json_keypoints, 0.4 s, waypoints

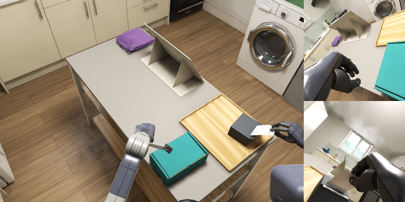R 556 -264 155, 61 59 -53, 38 37 85, 0, tips 15 42 123, 21 53 125, 4 53 125, -12 48 121, -28 50 109. L 500 295 192, 17 -3 -98, -96 20 -17, 10, tips 15 -34 124, 21 -59 125, 4 -59 125, -13 -60 122, -28 -62 109. Base. Camera -68 298 1111, 65 -1 -76, -3 -100 0
{"right": {"points": [483.2, -335.1, 218.9, 552.1, -267.7, 146.7, 559.7, -260.3, 163.7], "thumb": [15.0, 41.5, 123.2], "index": [20.7, 52.6, 125.2], "middle": [3.7, 53.2, 124.7], "ring": [-11.9, 48.1, 120.9], "little": [-27.8, 50.1, 109.4]}, "left": {"points": [479.4, 298.5, 310.2, 485.7, 298.0, 189.5, 514.4, 292.0, 194.7], "thumb": [15.1, -34.4, 124.4], "index": [21.0, -59.4, 125.5], "middle": [4.3, -58.9, 125.4], "ring": [-12.7, -59.9, 121.6], "little": [-27.5, -62.1, 109.1]}, "base": [0.0, 0.0, 0.000]}

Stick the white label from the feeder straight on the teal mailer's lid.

{"right": {"points": [474.9, -342.0, 237.3, 543.8, -274.7, 165.1, 551.4, -267.3, 182.1], "thumb": [16.0, 48.5, 121.2], "index": [20.1, 47.1, 123.3], "middle": [3.8, 51.1, 123.8], "ring": [-11.8, 47.9, 120.8]}, "left": {"points": [479.0, 298.3, 310.6, 485.6, 297.8, 189.9, 513.8, 291.9, 195.0], "thumb": [15.0, -34.4, 124.5], "index": [21.0, -59.6, 125.1], "ring": [-12.7, -59.8, 121.6], "little": [-27.6, -62.4, 109.1]}}
